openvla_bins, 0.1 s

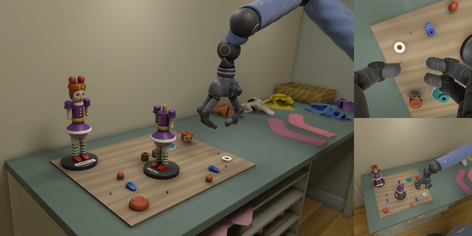R 150 28 1100, -7 95 30, -91 6 -40, 39, tips 0 -31 159, 15 30 160, -15 30 160. Camera 488, 6 -95 -30

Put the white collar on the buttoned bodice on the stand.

134 143 135 128 130 129 66 128 128 128 128 128 128 128 128 128
